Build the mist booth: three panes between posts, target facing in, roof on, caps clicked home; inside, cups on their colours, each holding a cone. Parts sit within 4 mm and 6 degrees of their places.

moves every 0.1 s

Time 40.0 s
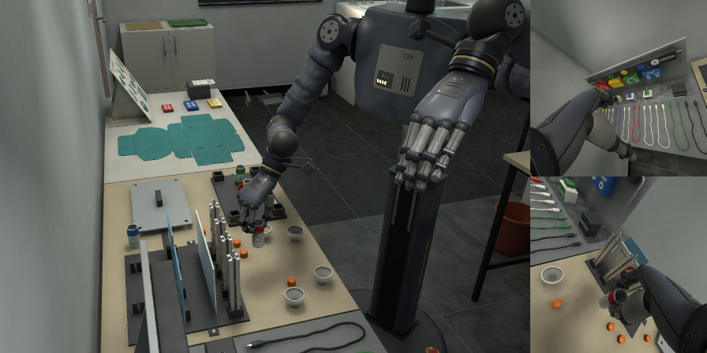C529 R497672499500600500428500431025t515527624i524566625m506567625r490543556l478542551e515646591 L559580403500600500571500571096t515512623i521394624m504394625r487393622l472396602e649564434

R494493554500503500500
R494494554500504500500
R494494554501504500500
R494495555501503500500e497481555
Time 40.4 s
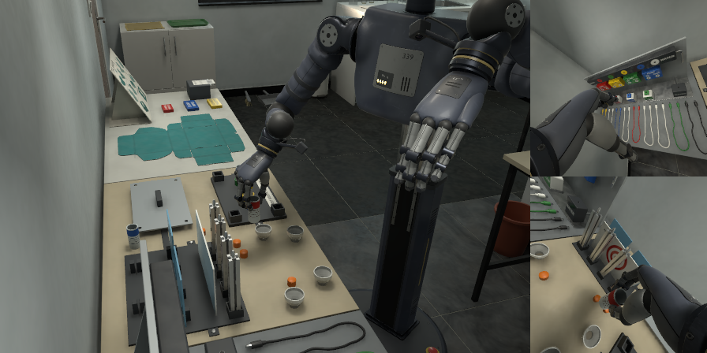C529 R494669523500600500424500435025t515527624i524566625m506567625r490543556l478542551e514643614 L559580402500600500571500571096t515512623i521394624m504394625r487393622l472396602e649564434

R494496555500503499500
R493497555500503500500
R493498555501504500500
R494498554501504500500
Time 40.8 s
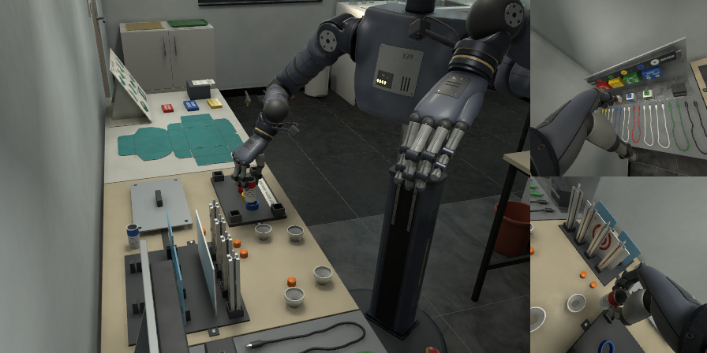C529 R491668547500600500421500439025t515527624i524566625m506567625r490543556l478542551e515630640 L559580403500600500571500571096t515512623i521394624m504394625r487393622l472396602e649564434

R495498550500503500500
R495499546500503500500e500444543
R496501543e508452535
R496502542501502500500e530473530
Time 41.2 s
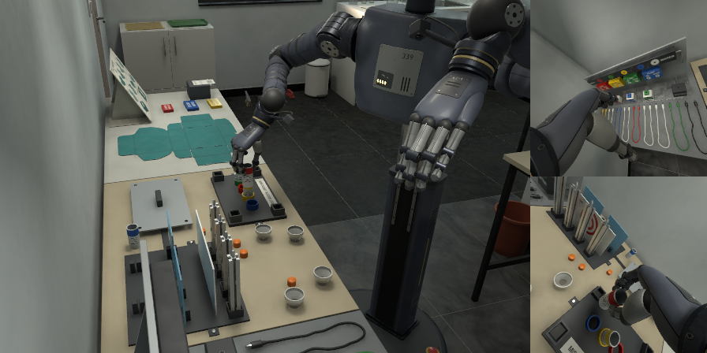C529 R489668567500600499419500442025t515527624i524566625m506567625r490543556l478542551e517608659 L559580403500600500571500571096t515512623i521394624m504394625r487393622l472396602e649564434

R496502544501503500500e546486528
R495504549500504500500e558491524
R494506554501504500500e565496519
R494510554501503500500e563500511
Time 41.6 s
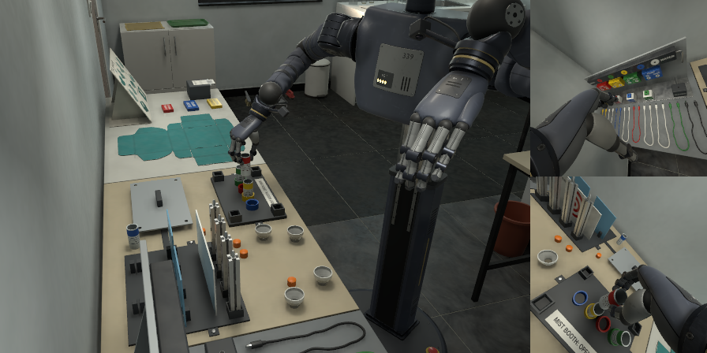C529 R486669588501600500416500446025t515527624i524566625m506567625r490543556l478542551e541603670 L560580403500600500571500571096t515512623i521394624m504394625r487393622l472396602e649564434

R494516548500503501500e553504503
R496524532e539516494
R498530517501501500500e527527487
R499530506e517528485
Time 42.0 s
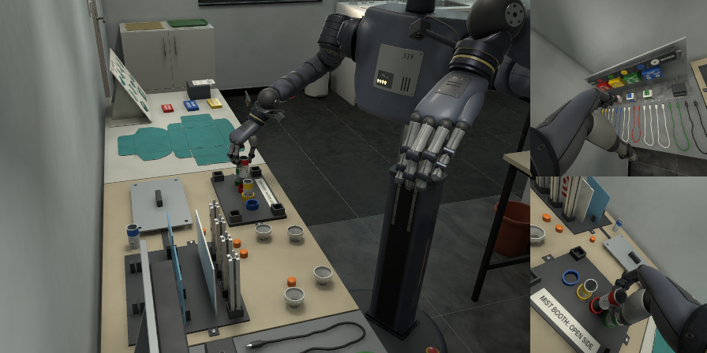C529 R484680601500600500414500448025t515527624i524566625m506567625r490543556l478542551e559609669 L559580403500600500571500571096t515512623i521394624m504394625r487393622l472396602e649564434

R500526501e509520489
R500515499
R500505500
hold
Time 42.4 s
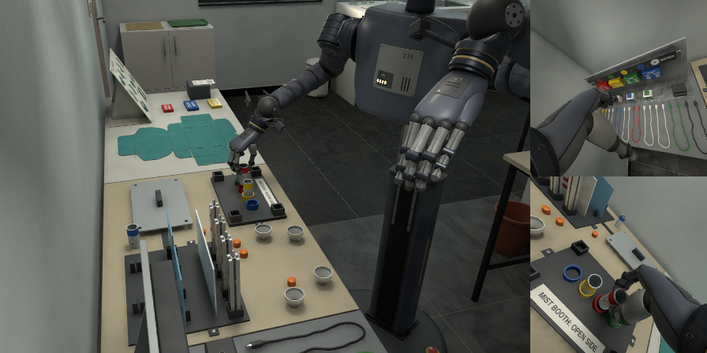C529 R484686601500600500414500448025t515527624i524566625m506567625r490543556l478542551e561615666 L559580403500600500571500571096t515512623i521394624m504394625r487393622l472396602e649564434

hold
hold
R500505499
R500510499
R500512500
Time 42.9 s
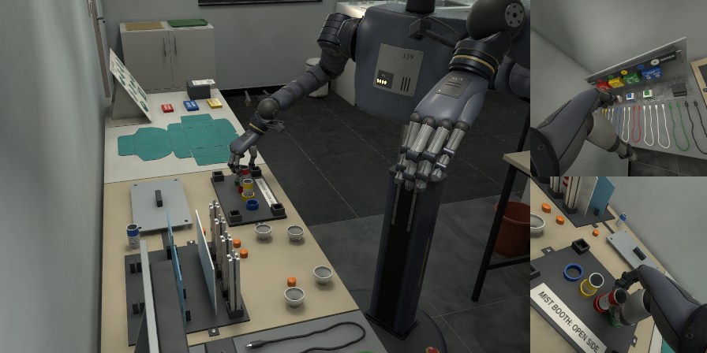C529 R484688601500600500414500448025t515527624i524566625m506567625r490543556l478542551e561616665 L559580402500600500571500571096t515512623i521394624m504394625r487393622l472396602e649564434

R500512500
R500512500
R500511500t503514496m499493497
hold
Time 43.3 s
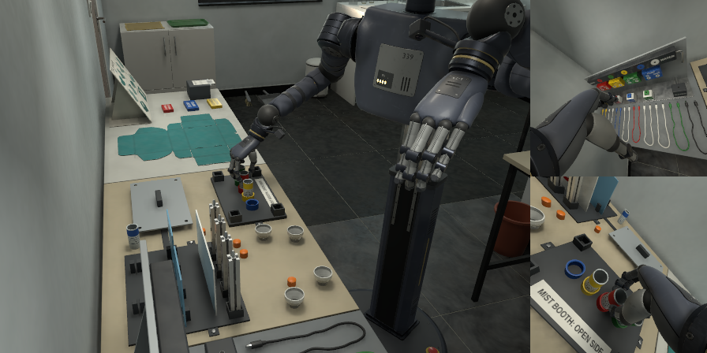C529 R484694601500600500414500448025t515527624i524566625m506567625r490543556l478542551e561618663 L559580403500600500571500571096t515512623i521394624m504394625r487393622l472396602e649564434

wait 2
R500501500t501511498i499494499m500495499
Rt500504499i500498499m500498499
Rt500499500i500501500m500501500
Rt500498500i500502500m500502500
